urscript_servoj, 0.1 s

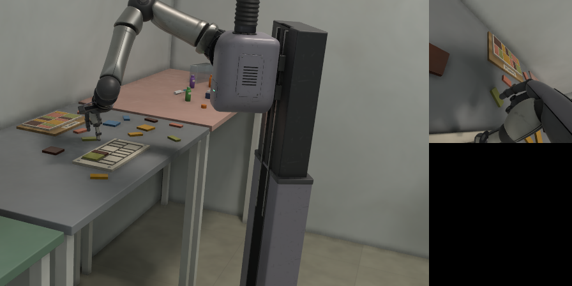R joints 117 22 31 110 80 76 -33, 454 -191 51, -7 -11 -99, 39 -92 8, 45, tips 13 0 104, 13 78 105, 5 36 62, -8 34 55. Torso joints 769. Base. Camera 471 1589 605, -21 -93 -30, -98 19 9
servoj([2.0498, 0.3836, 0.5425, 1.9242, 1.3968, 1.3186, -0.5743])
rq_move(113)
set_thumb([0.013, 0.000, 0.104])
set_index([0.013, 0.078, 0.105])
set_middle([0.005, 0.036, 0.062])
set_ring([-0.008, 0.034, 0.055])
set_torso([0.769])
set_base([0.000, 0.000, 0.0000])

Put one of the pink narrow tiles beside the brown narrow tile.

servoj([2.0363, 0.4455, 0.5219, 1.8229, 1.4830, 1.3424, -0.5474])
rq_move(112)
set_index([0.013, 0.079, 0.105])
set_middle([0.005, 0.037, 0.062])
set_base([0.000, 0.000, -0.0001])
